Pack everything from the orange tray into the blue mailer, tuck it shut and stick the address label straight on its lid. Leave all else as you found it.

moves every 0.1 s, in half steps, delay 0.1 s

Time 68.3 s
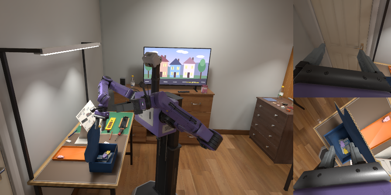C519 R419653528486595473410499543043e415594625 L467577433408507462466530589094e586623447

R391450517498536504500
R379488522496540506503
R377524524496542506500
R381548523496542508500
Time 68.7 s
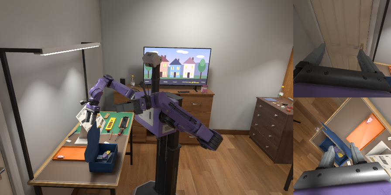C519 R399648531478594475422498562046e416594628 L467577433408507462466530589094e586623447

R387568521496542508500
R393580521496540508500
R401588519496540506500
R405592518496540506500
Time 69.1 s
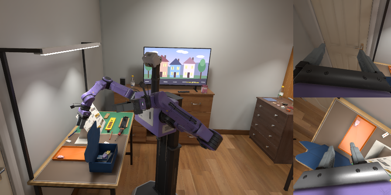C519 R379661534469593480440497580046e413599627 L467577433408507462466530589094e586623447

R411598516496540506500
R415602514494538508500
R420606512494538508500
R422608512494540508500
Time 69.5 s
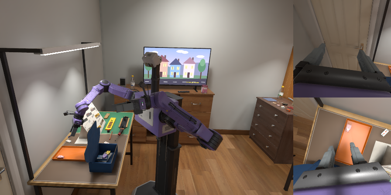C519 R364678537461591486461497592046e410607622 L467577433408507462466530589094e586623447

R426610511496540506500
R428612509496540506500
R432610507496538506500
R438604507496536506500
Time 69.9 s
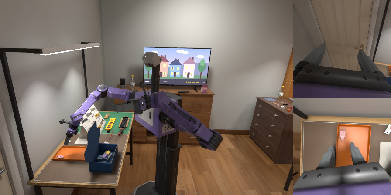C519 R352695539457590494482498598046e408614615 L467577433408507462466530589094e586623447

R450586506496530506500
R464564506496522506500
R480538503
hold
